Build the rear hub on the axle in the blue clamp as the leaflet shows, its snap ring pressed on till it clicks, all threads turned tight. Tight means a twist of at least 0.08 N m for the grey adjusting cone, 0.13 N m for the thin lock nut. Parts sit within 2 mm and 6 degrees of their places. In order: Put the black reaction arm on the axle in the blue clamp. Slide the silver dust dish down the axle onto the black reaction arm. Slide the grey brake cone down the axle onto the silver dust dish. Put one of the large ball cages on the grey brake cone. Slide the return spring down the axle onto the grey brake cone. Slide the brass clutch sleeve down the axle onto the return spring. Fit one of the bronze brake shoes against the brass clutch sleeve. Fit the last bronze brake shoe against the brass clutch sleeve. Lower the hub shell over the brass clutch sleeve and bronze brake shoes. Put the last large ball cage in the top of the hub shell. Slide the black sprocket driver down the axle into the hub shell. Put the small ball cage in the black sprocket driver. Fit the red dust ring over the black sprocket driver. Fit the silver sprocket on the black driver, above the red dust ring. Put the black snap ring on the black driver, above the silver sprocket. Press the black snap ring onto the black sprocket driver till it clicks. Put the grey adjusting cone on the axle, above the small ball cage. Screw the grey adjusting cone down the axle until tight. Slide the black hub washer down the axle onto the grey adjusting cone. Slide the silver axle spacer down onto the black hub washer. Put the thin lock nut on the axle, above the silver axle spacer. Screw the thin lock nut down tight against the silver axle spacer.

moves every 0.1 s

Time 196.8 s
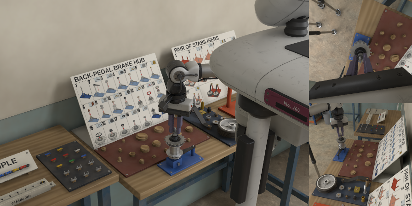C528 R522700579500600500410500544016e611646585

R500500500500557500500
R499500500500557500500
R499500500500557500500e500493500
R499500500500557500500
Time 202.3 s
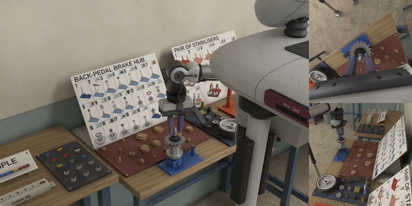C528 R521701579499600500408499460024e611650586

R500500500500447500500
R500500500500466500500
hold
R500500500500498500500
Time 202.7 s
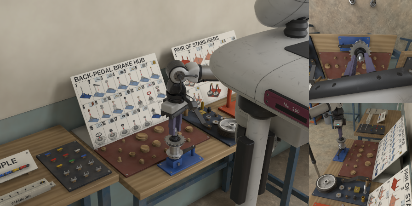C528 R521701579499600500439499421024e611651586

R500500500500500500486
hold
hold
hold
hold
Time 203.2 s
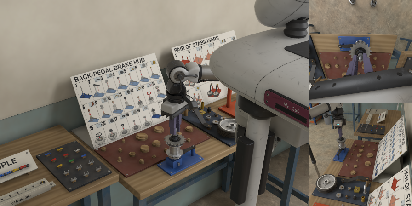C528 R522701579499600500439500421017e611651586

hold
R500500500500504500500
R500500500500522500500
R500500500500543500500
R500500500500554500500
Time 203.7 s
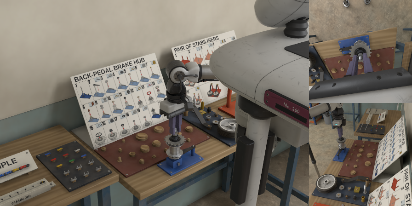C528 R522701579499600500418499443016e611650586

R500500500500556500500e498497500
R500500500500556500500
R500500500500556500500
R500500500500556500500
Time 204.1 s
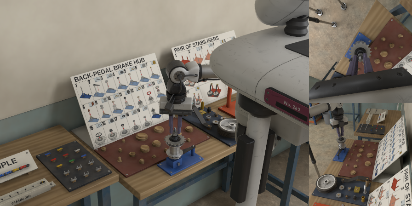C528 R522701579499600500402499519016e611648585

R500500500500556500500
R500500500500557500500
R500500500500557500500
R500500500500556500500
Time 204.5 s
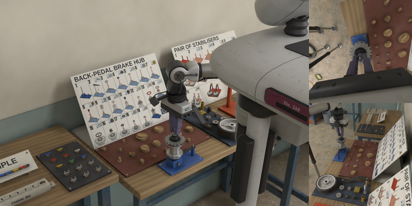C528 R522701579499600500438500578016e611644585

R500500500500556500500
R500500500500556500500
R500500500500556499500
R500500500500556499500e498493500
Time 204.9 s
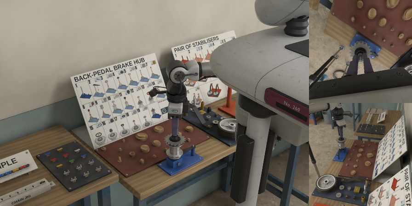C528 R522701579499600500523501597016e611639584

R500500500500557500500
R500500500500557500500
R500500500500556500500
R500500500500556499500
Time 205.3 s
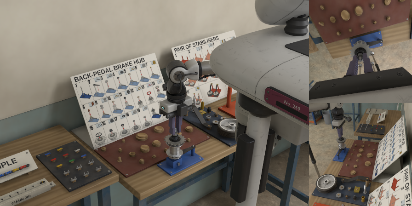C528 R522701579499600499586501551016e611636584

R500500501500556499500
R500500501500556499500
R500500501501557500500
R500500501501557500500
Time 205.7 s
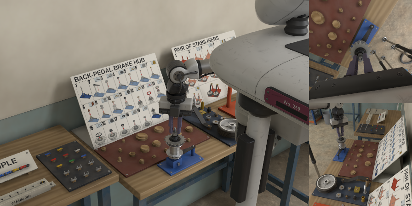C528 R521701579499600499596500473016e610630582

R500500501501556499500
R500500501500556499500e497487497
R500500501500553500500
R500500501500534500500
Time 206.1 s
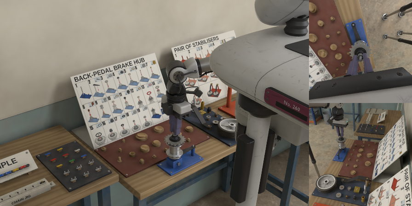C528 R521701579500600499556500417016e609624581

R500500501500513500500
hold
hold
R500500501500500500510
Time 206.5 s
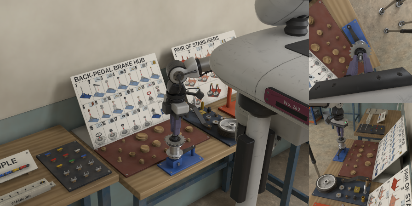C528 R521701579500600499538499407016e609623581

R500500501500500500508
hold
hold
hold
